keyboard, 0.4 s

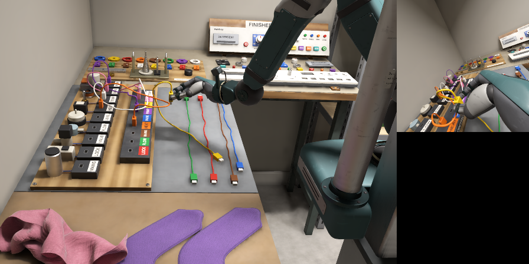R -43 472 1050, -92 39 -6, -7 -1 100, 5, tips 15 33 124, 15 61 126, 7 44 64. Base. Camera 608, 3 49 87, 100 -6 0

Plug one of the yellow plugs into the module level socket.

> a20 f7 w42 e2 x5
